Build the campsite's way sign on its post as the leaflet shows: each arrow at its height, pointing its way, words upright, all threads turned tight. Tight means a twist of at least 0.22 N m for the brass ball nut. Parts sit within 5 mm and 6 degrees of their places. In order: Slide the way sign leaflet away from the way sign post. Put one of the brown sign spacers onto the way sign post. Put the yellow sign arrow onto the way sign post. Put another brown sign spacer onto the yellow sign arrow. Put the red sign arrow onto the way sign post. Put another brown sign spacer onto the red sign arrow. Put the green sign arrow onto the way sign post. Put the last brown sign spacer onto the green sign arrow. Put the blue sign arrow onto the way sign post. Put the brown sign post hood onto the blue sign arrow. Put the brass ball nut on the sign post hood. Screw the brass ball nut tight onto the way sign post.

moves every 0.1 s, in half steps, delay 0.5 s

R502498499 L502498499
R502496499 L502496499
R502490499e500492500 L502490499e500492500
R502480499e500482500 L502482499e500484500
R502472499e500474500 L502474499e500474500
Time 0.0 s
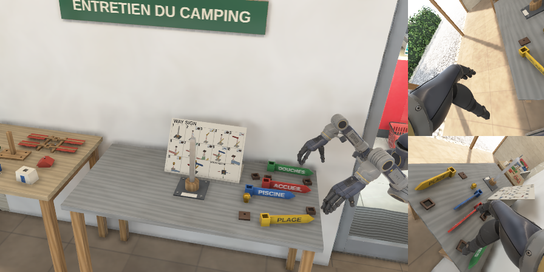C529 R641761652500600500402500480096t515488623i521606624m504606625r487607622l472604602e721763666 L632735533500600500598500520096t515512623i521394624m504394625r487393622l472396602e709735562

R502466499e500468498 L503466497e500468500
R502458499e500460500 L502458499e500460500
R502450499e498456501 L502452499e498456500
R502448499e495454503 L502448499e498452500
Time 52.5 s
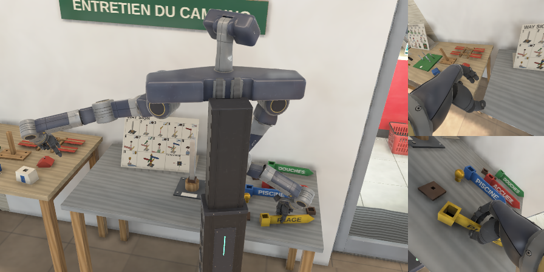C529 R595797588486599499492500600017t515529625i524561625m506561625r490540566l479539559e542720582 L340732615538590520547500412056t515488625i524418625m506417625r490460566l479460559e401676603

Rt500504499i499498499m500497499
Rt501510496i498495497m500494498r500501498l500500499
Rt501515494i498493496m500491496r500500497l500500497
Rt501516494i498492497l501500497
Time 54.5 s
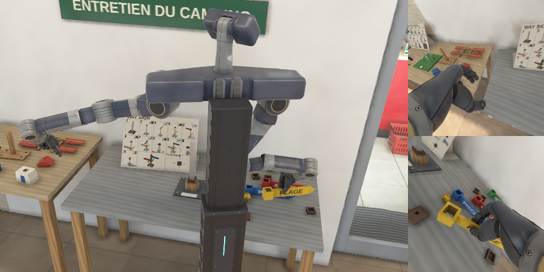C529 R598772610486599501478495598003t515536624i523555625m507554625r490541557l478541552e540719579 L340732615538590520547500412056t515488625i524418625m506417625r490460566l479460559e401676603

R482472601506478501500
R469466595506478501500
R456460588503478503500
R446456580503478503500
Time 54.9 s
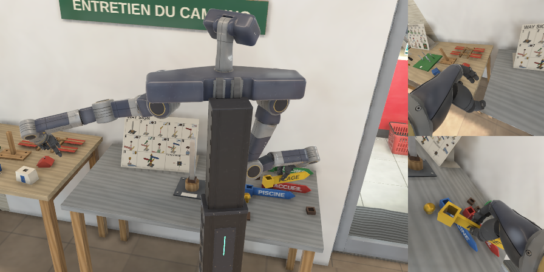C529 R600770634484599503464491593003t515536624i523555625m507554625r490542556l478542551e552723579 L340732615538590520547500412056t515488625i524418625m506417625r490460566l479460559e401676603

R438450571504478501500
R432448562502478500500
R427446557500480502500
R424446552500480502500e539496534
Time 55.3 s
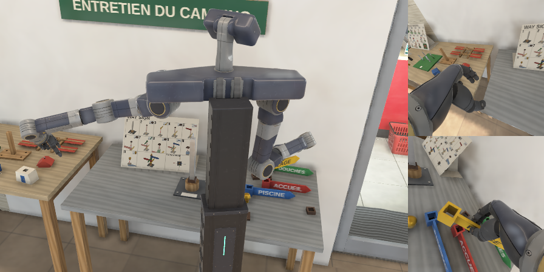C529 R594764656482598504448487585003t515536624i523555625m507554625r490542556l478542551e564725583 L340732615538590520547500412056t515488625i524418625m506417625r490460566l479460559e401676603

R422446549501480502500
R420446541500480500500
R414444535500480500500
R411446526500480500500
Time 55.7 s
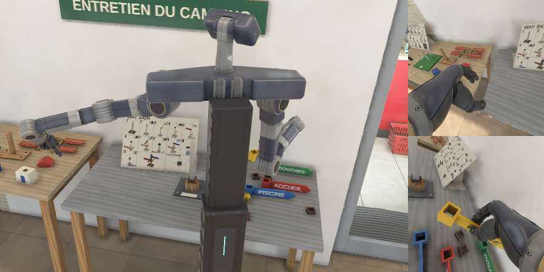C529 R580753671480598501435486575003t515536624i523555625m507554625r490542556l478542551e572725589 L340732615538590520547500412056t515488625i524418625m506417625r490460566l479460559e401676603

R409446517498480500500
R406448506499480498500
R404450498499480498500
R404452487499480498500
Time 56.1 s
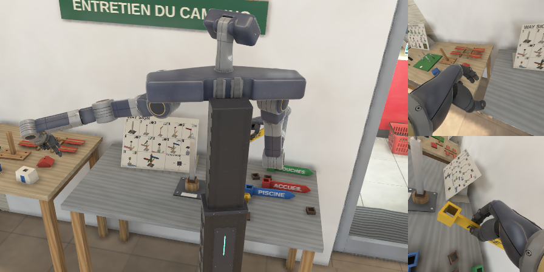C529 R561742681481598497424487564003t515536624i523555625m507554625r490542556l478542551e580724598 L340732615538590520547500412056t515488625i524418625m506417625r490460566l479460559e401676603

R406452482499482496500
R405454475499482496500
R405456469499482496500e485476552
R405458467499482496500
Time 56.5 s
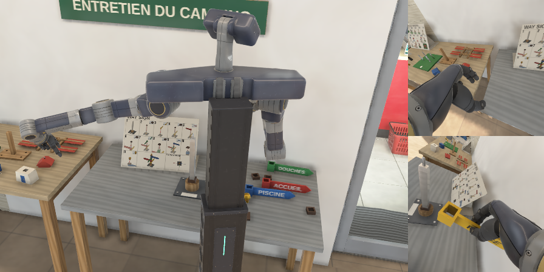C529 R541731684483598492415490551003t515536624i523555625m507554625r490542556l478542551e583720610 L340732615538590520547500412056t515488625i524418625m506417625r490460566l479460559e401676603

R407458466499482496500
R411460466499484496500
R417464470499486496500
R430476475501486496500
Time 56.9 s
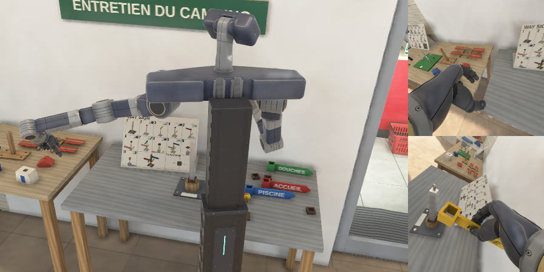C529 R519721680488599489408493539003t515536624i523555625m507554625r490542556l478542551e581716621 L340732615538590520547500412056t515488625i524418625m506417625r490460566l479460559e401676603

R447488479500488498500
R470500487
R489508493500498500500
R499506496
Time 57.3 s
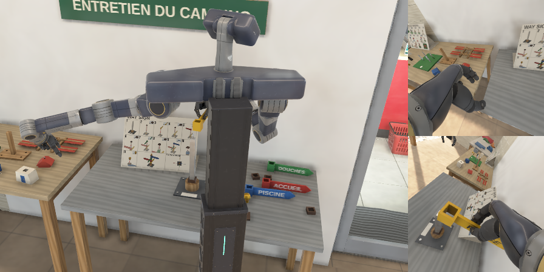C529 R499712673494599487404498527003t515536624i523555625m507554625r490542556l478542551e574710633 L340732615538590520547500412056t515488625i524418625m506417625r490460566l479460559e401676603

hold
R502498499
hold
hold
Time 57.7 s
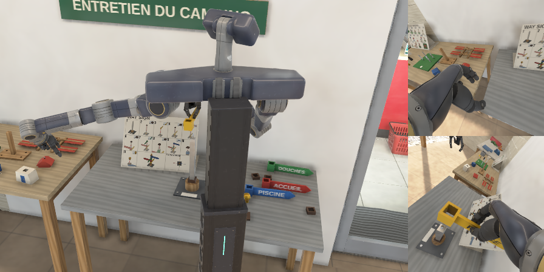C529 R489711669497599486402500520003t515536624i523555625m507554625r490542556l478542551e567705638 L340732615538590520547500412056t515488625i524418625m506417625r490460566l479460559e401676603

hold
hold
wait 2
R516502494503498503500
R527506490507496506500
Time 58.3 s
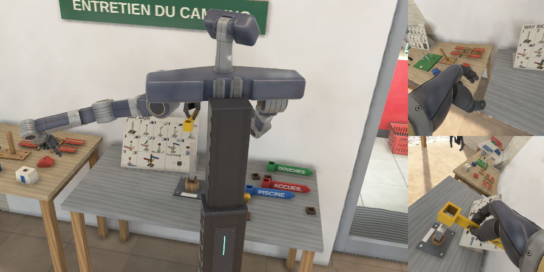C529 R489711669497599486402500520003t515536624i523555625m507554625r490542556l478542551e567706638 L340732615538590520547500412056t515488625i524418625m506417625r490460566l479460559e401676603

R529512489505498505500
R525518490503498505500
R516524494
R507526498502498500500
R502526499
R500524498
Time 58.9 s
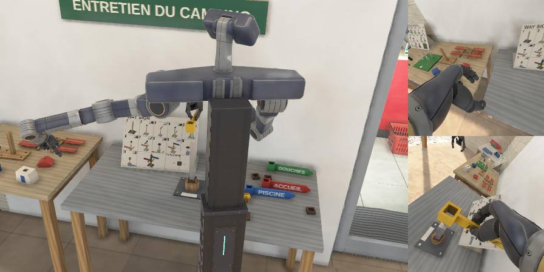C529 R492713668495599489402497518003t515536624i523555625m507554625r490542556l478542551e569708635 L340732615538590520547500412056t515488625i524418625m506417625r490460566l479460559e401676603

R503522497
R503518497
R503518495
R502520492
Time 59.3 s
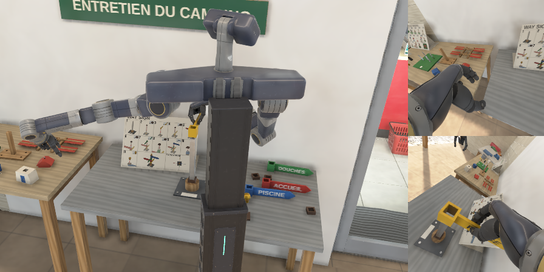C529 R494718667494599491402495517003t515536624i523555625m507554625r490542556l478542551e572712630 L340732615538590520547500412056t515488625i524418625m506417625r490460566l479460559e401676603

R501524494
R501530494
R501532496
R501532494
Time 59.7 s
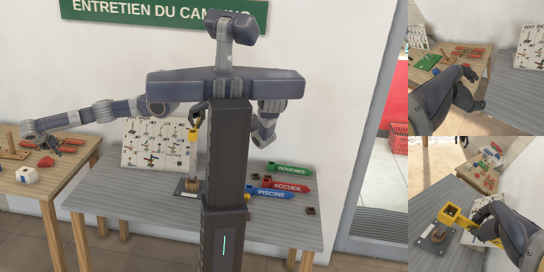C529 R494723667494599491402495517003t515536624i523555625m507554625r490542556l478542551e572714627 L340732615538590520547500412056t515488625i524418625m506417625r490460566l479460559e401676603

R502520492
hold
hold
R499512494
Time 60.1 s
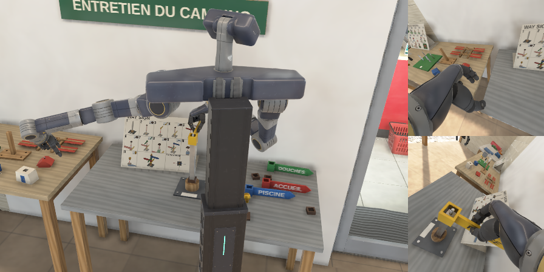C529 R494729667494599491402495517003t515536624i523555625m506554625r490542556l478542551e573716624 L340732615538590520547500412056t515488625i524418625m506417625r490460566l479460559e401676603

R501528494498500501500
R501548494
R501562494t502515495i499493497m499492496r499501499
R502568492
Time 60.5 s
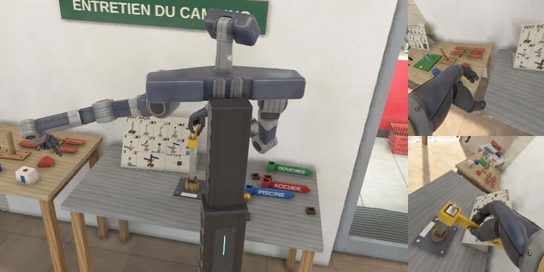C529 R494733667494599491402495517003t515536624i523555625m506554625r490542556l478542551e573717622 L340732615538590520547500412056t515488625i524418625m506417625r490460566l479460559e401676603

R501568494
R501568494
R499568494
R499568494
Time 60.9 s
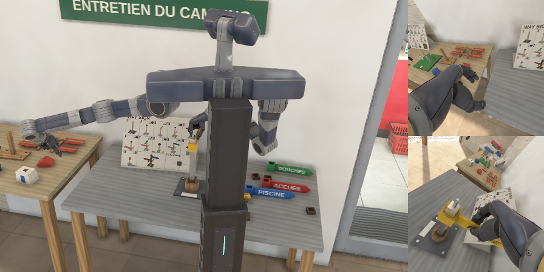C529 R494740667493599490402495517003t515536624i523555625m506554625r490542556l478542551e573718619 L340732615538590520547500412056t515488625i524418625m506417625r490460566l479460559e401676603

R502570492
R502570492
R501566494e501500502
R501558494
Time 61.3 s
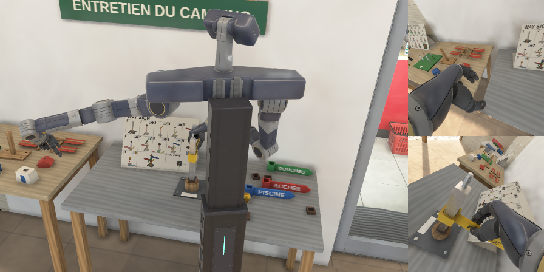C529 R494755667493599490402495518003t515536624i523554625m506554625r489543556l478542551e573720614 L340732615538590520547500412056t515488625i524418625m506417625r490460566l479460559e401676603

R501548494
R501534496498500500500
R502520499496500501500
R502508500
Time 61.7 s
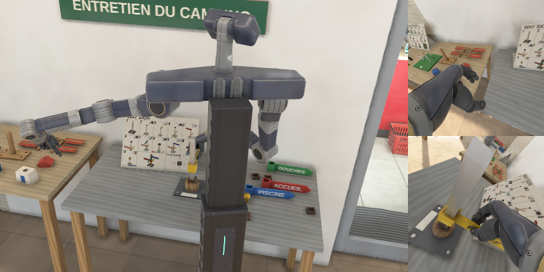C529 R494771667493599490402495517003t514536624i523554625m506554625r489543556l478542551e573721611 L340732615538590520547500412056t515488625i524418625m506417625r490460566l479460559e401676603

hold
hold
R501500496t502511496i499495498m500494497
Rt501504499i500498499m500498499
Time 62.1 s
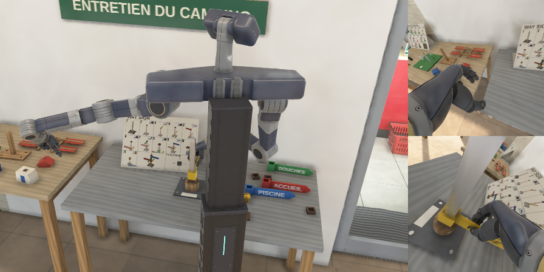C529 R494780667494599489402496518003t515536624i523555625m506554625r489543556l478542551e572721612 L340732615538590520547500412056t515488625i524418625m506417625r490460566l479460559e401676603

Rt500499500i500501500m500501500
Rt500498500i500502500m500502500
R503496497t500497500i500504500m500504500
R502492499t500496500i500505500m500505500
R503476503t500489500i500513500m500513500r500498504l501498502
R505458505t500482500i500520500m500520500r500499504l501497503
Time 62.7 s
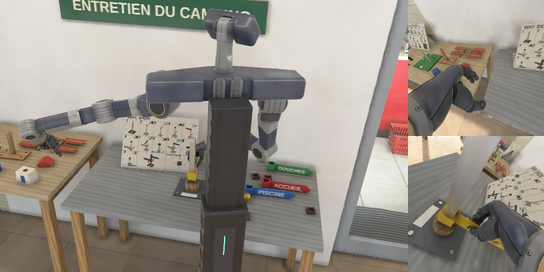C529 R494781668493599488402495518004t515535624i524555625m506554625r489543556l478542551e572721613 L340732615538590520547500412056t515488625i524418625m506417625r490460566l479460559e401676603

R516436504500502500500t500476500i500524501m500523501r500498507l500499504
R533426498498508500500t501474500i500526500m500526500r500500504l500499503
R562448482496516501500t501483500
R590480468496522501500r500500502l501500502
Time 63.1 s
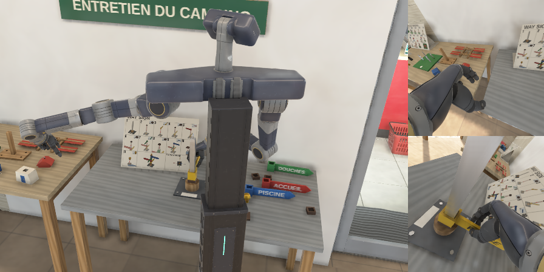C529 R494780667493599488402495518013t514531624i524559625m506559625r489543556l478542551e572721613 L340732615538590520547500412056t515488625i524418625m506417625r490460566l479460559e401676603

R602502459496526501500m500504500l501500502
R603510457494528501500r500500502
R603514455494528499500r500500502l500500502
R603516457494526499500
